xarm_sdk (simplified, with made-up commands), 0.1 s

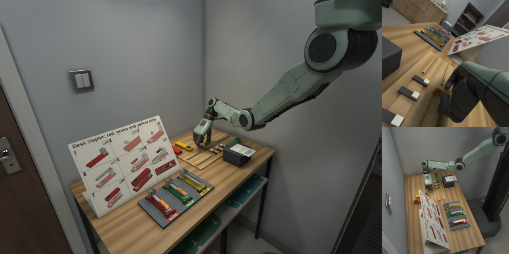R 640 -118 808, 0 0 -100, 4 100 0, 7, tips 22 38 129, 24 75 131, 8 52 89, -13 49 79. Base. Camera -30 630 1383, 66 -63 -41, -70 -71 -2
arm.set_servo_cartesian([640.3, -117.8, 807.6, -179.9, -0.3, 177.7])
arm.set_gripper_position(51)
arm.move_thumb(22.4, 37.8, 129.0)
arm.move_index(23.5, 75.2, 130.9)
arm.move_middle(8.2, 52.4, 89.1)
arm.move_ring(-13.4, 48.6, 79.4)
base.move(0.0, 0.0, 0.0)

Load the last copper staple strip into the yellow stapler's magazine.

arm.set_servo_cartesian([640.3, -117.9, 799.5, -179.9, -0.2, 177.8])
arm.set_gripper_position(50)
arm.move_index(23.5, 75.0, 130.8)
arm.move_middle(8.2, 52.5, 89.3)
arm.move_ring(-13.9, 48.5, 78.8)
base.move(-0.1, 0.0, 0.0)
